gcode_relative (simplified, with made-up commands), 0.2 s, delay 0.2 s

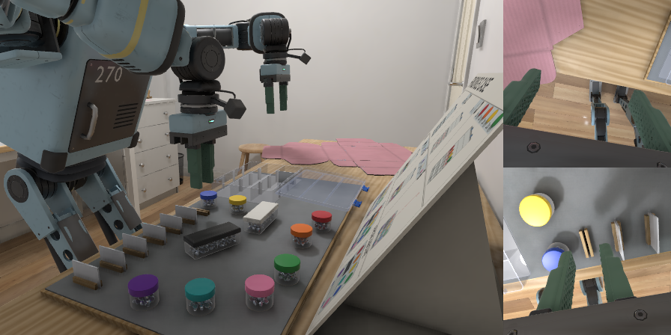R 436 -239 81, 0 1 -100, -16 -99 -1, 26. L 472 205 169, 6 -1 -100, -15 -99 0, 90. Base. Camera 698 -790 265, -28 92 -26, 96 29 0

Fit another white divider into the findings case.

T1 G91 G1 X-1.9 Y-4.9 Z-7.9
